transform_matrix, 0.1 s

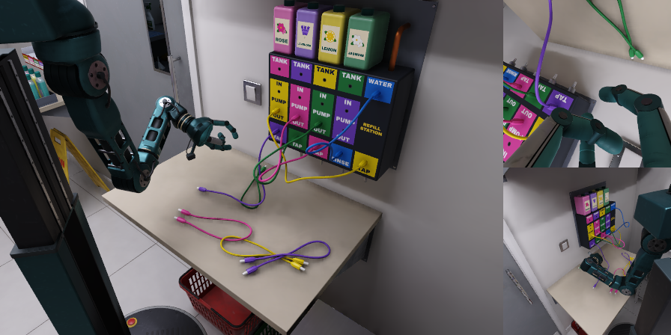R 426 226 1108, 85 5 -53, -6 100 0, 38, tips 0 29 106, 23 13 152, -22 13 152. Base. Camera 338 -815 1713, 12 82 -56, 99 -16 -2
matrix: -0.531 -0.061 0.845 0.426 -0.035 0.998 0.050 0.226 -0.847 -0.003 -0.532 1.108; gripper: 0.038; thumb: 0.000 0.029 0.106; index: 0.023 0.013 0.152; middle: -0.022 0.013 0.152
base: 0.000 0.000 0.000

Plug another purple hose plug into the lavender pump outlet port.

matrix: -0.727 -0.258 0.636 0.395 -0.194 0.966 0.170 0.232 -0.659 0.000 -0.753 1.058; index: 0.023 0.013 0.151; middle: -0.023 0.013 0.152
base: 0.000 0.000 0.001
